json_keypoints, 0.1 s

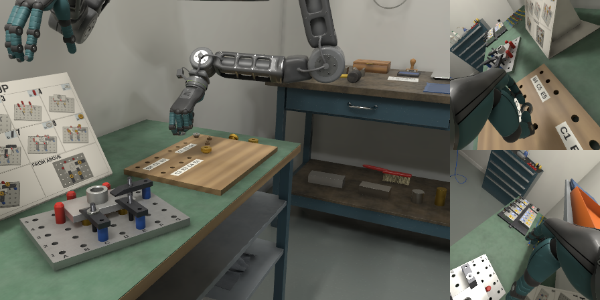R 634 -48 370, 0 0 -100, 100 0 0, 96, tips 15 -12 123, 21 106 124, 4 106 125, -13 107 122. L 167 -24 84, 0 1 -100, -100 9 0, 8, tips 17 -30 107, 18 -62 108, 6 -44 65, -10 -42 58. Base. Camera 1303 565 471, -88 -35 -32, -38 93 1
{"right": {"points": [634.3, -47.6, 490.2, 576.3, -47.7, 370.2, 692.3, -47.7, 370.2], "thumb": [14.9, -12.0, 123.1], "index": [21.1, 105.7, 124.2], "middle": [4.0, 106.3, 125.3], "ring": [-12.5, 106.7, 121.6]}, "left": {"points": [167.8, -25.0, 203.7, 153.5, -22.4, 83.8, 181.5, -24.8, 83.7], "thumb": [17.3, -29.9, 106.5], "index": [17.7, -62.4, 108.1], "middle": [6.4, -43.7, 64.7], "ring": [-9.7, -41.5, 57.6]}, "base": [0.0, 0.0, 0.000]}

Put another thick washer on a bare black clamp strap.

{"right": {"points": [634.4, -47.6, 490.5, 576.4, -47.7, 370.5, 692.4, -47.6, 370.5]}, "left": {"points": [223.3, -19.1, 208.8, 213.3, -17.0, 88.8, 233.2, -18.8, 88.8], "thumb": [17.2, -32.8, 105.0], "index": [18.2, -58.3, 106.3], "middle": [6.4, -43.7, 64.6], "ring": [-9.7, -41.6, 57.5]}}
